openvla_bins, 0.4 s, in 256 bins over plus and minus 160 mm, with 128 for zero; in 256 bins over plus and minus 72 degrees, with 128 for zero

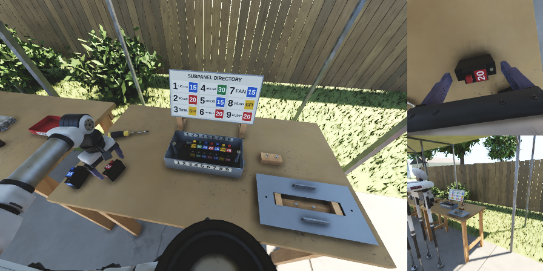R -378 123 607, 0 70 71, -39 66 -64, 96. Base. Head 10 46. Camera 584, 0 -70 -72

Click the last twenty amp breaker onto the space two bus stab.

128 137 137 128 128 128 224 128 128 128 128 128
